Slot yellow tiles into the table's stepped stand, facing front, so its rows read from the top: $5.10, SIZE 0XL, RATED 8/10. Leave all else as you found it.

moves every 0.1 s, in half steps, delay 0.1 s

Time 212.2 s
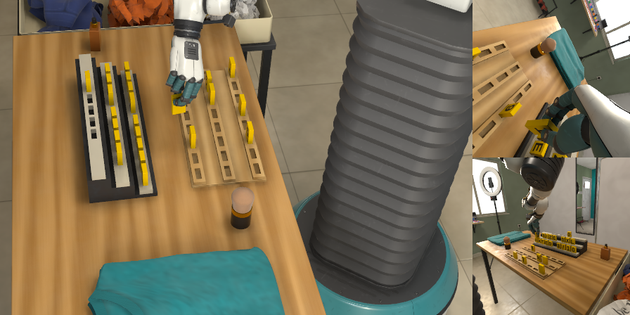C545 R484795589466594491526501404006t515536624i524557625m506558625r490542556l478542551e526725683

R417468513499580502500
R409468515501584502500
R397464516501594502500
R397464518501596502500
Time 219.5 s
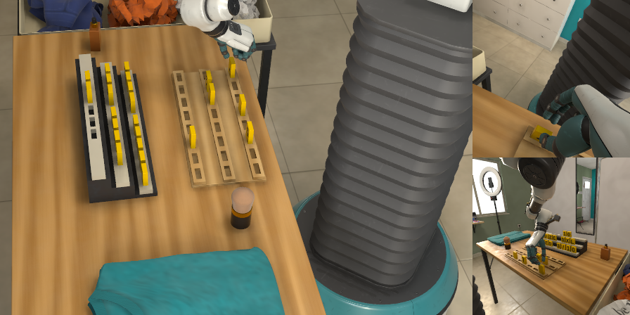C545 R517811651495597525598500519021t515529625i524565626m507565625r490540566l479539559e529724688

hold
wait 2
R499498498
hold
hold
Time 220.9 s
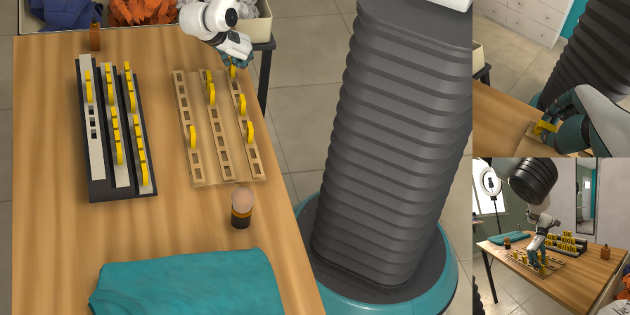C545 R517817650496597525598500518009t515535625i524558626m507559626r490540566l479539559e536734686

Rt501506498i498495498m500498499
Rt502512496i498494497m499497498r500500498l500500498
Rt502517494i499492497m499497497r500500497
Rt502516495m499496497l501500497
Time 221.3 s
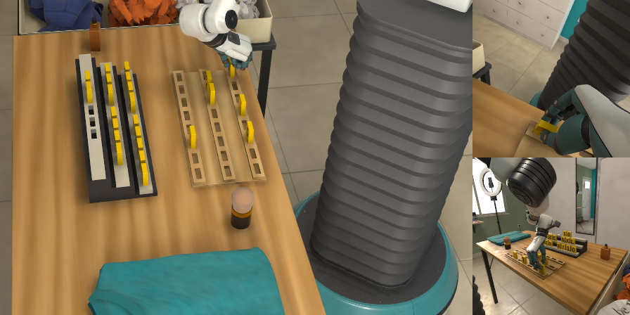C545 R517818650496597525598500518007t515534625i524556626m506557626r490540566l479539559e536735685

R501490498i498492497m500495497r500500497
R499476498501502502500t502514496r500500497l501501497
R495448495501506502500r500500497
R489426490500512500500
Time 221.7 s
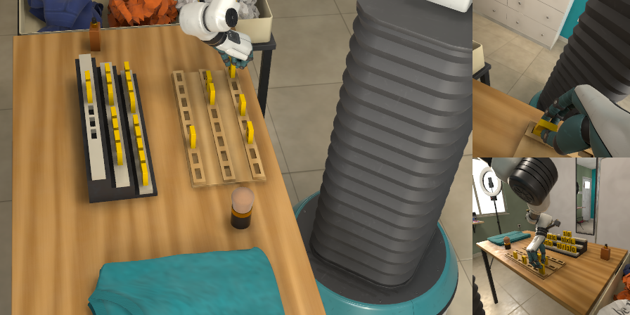C545 R516816650495597525598500517006t515536624i524556626m506558625r490540562l479539556e535732686

R469418477499534498500r500500497l500500498
R449422462499558498500
R421440444499582498500
R404458432498600499500r499501498l500501498
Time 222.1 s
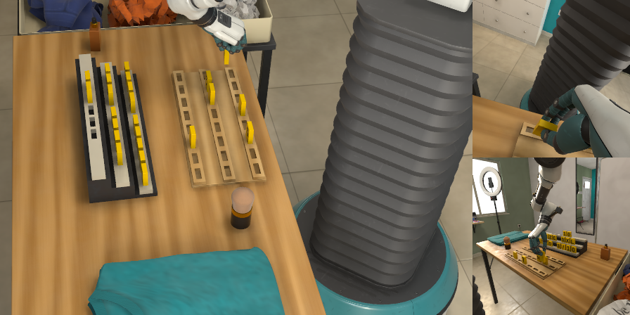C545 R511802646501597526600500494006t515536625i524556626m507558625r491540559l479540553e518705683

R399470429498612499500
R395472430498616501500
R395474430498616501500r500502499l500501499
R395472428497618503500
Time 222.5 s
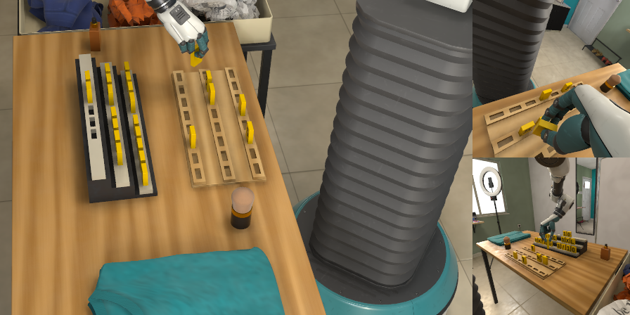C545 R491795631519597518568500427006t515536625i524556626m507558625r490541557l479541551e516707679

R395472428497618503500
R398472431499614502500
R417478443498594501500
R437482456499574502500
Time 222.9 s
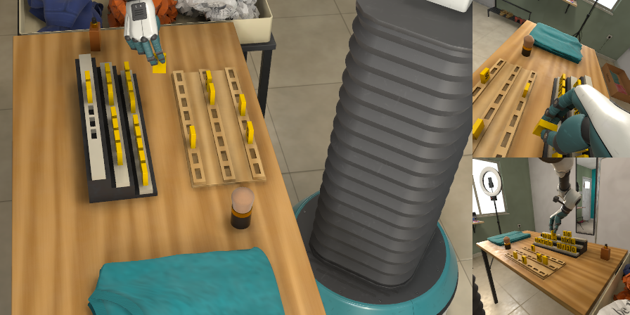C545 R469790616525597498493500400006t515536625i524556626m507558625r490542556l478542551e514703678

R447486462499562502500
R454486464499556502500
R459488467499552502500
R461486471499548504500
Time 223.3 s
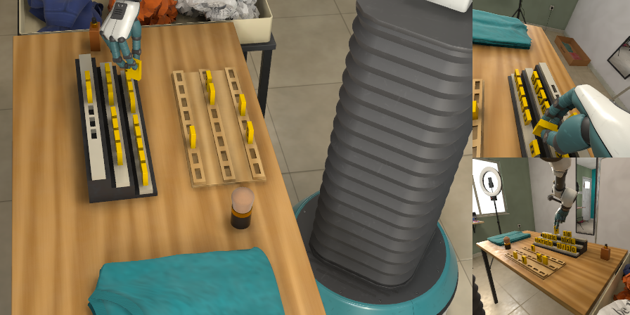C545 R457787607521597486448499414006t515536625i524556626m507558625r490542556l478542551e514703678

R463486470499546502500
R460486467499550502500
R456486466501554502500
R456486464501556502500
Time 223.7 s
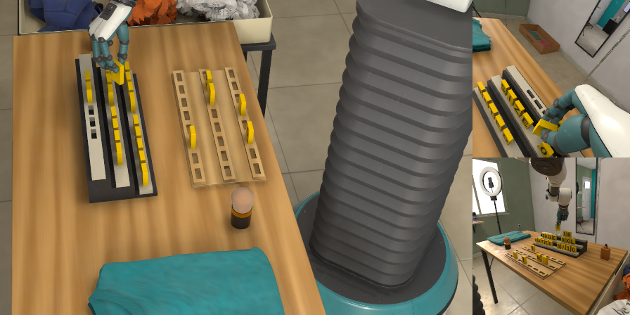C545 R449785601515597481426499433006t515536625i524556626m507558625r490542556l478542551e518715677

R453486463501558502500
R455488462501556502500
R466492472501542502500
R483498482501526502500
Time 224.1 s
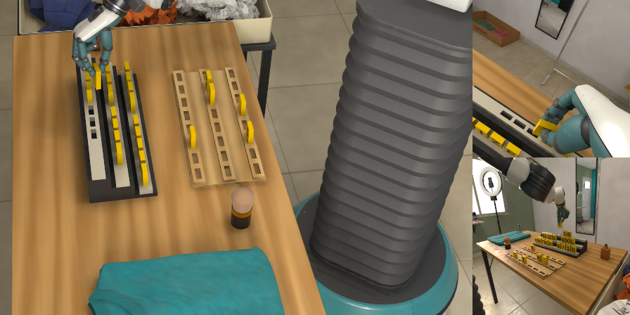C545 R437783593505597476404498472006t515536625i524556626m507558625r490542556l478542551e522734663

R494514493
R499532498
R502554501
R504560499
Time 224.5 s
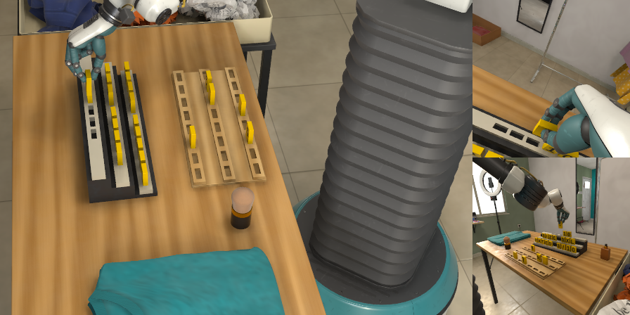C545 R435785591502597476401498484006t515536625i524556626m507558625r490542556l478542551e524739655

R504546499
R502524499
R502508501
hold
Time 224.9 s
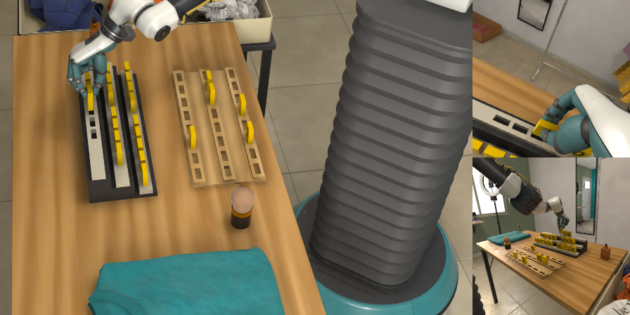C545 R435796590501597476401497483006t515536625i524556626m507558625r490542556l478542551e527743650

hold
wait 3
R502494499
hold
R504494501
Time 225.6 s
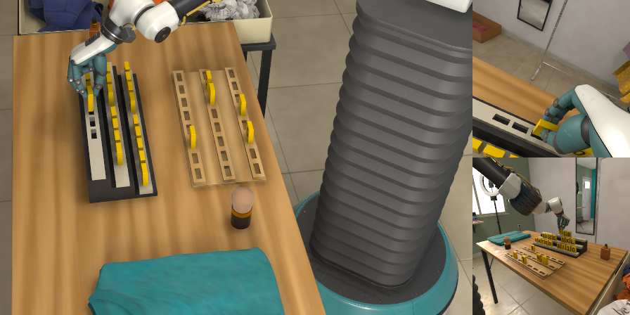C545 R435797591501597476401497484006t515536625i524556626m507558625r490542556l478542551e527743650

hold
hold
R502496499
R500498500499504496500
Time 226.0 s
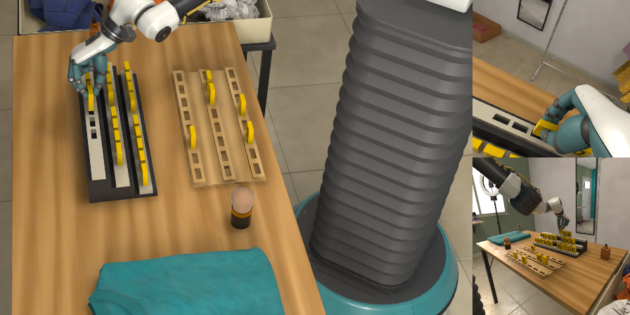C545 R435796591501597476401497484006t515536625i524556626m507558625r490542556l478542551e527743651

R501502502497508490500
R501506502497508488500
R502506501
R504504501
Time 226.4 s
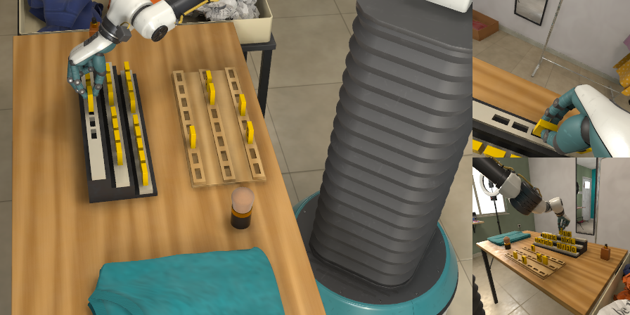C545 R435797591505597475401501487006t515536625i524556626m507558625r490542556l478542551e526743649

R504504501
R502506501
R502506499
R504508499
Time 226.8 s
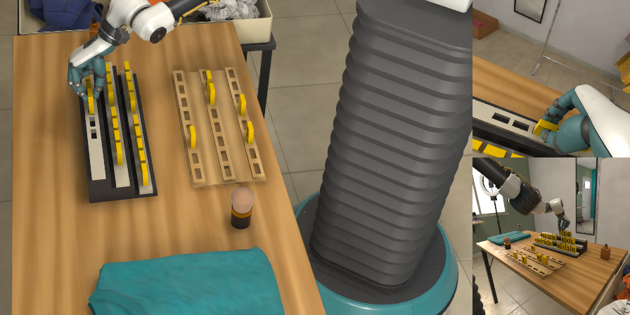C545 R435799591506596474401503488006t515536625i524556626m507558625r490542556l478542551e526743648

R504510501
R502506499
hold
hold
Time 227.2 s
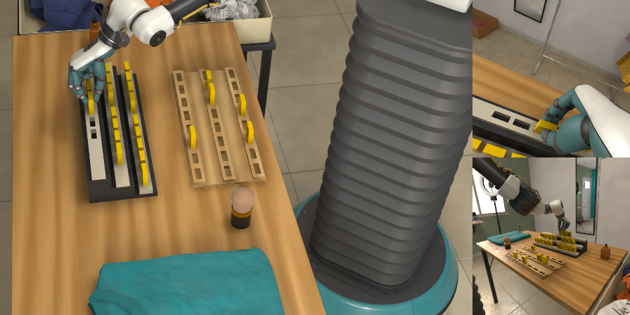C545 R435802591506596474401503488006t514536625i524556626m507558625r490542556l478542551e527744647

hold
Ri499493497m499495498
R502496501t501507498i499497499m500498499
Rt500499500i500501500m501500500
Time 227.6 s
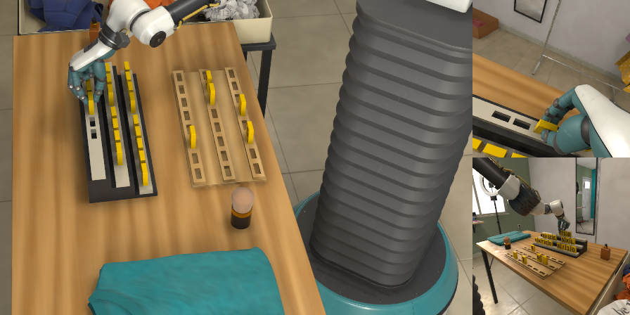C545 R435802591506596474401503488006t514536625i524556626m507558625r490542556l478542551e527744646

Rt500497500i500502500m500502500
Rt500496500i500504500m500504500
Rt500495500i500507500m499506500r500499502l500499502
R504494499t501497500m500503500r500499504l500499503
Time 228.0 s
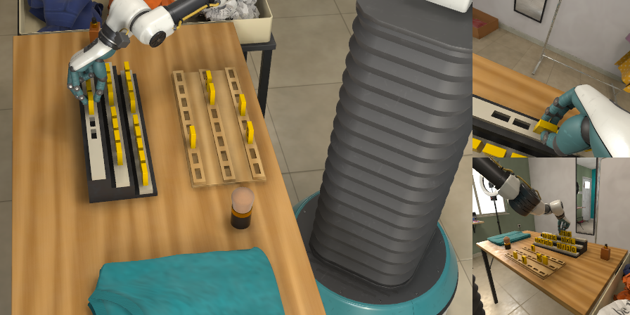C545 R435802591506596474401503488011t514533625i524558626m507560625r490542556l478542551e527744646

R504486499i500503500l501497504
R502478501t501499499i500502499m500501500r500499506l501499505
R502460501
R504448501500498500500t500499500r500499505l500500503
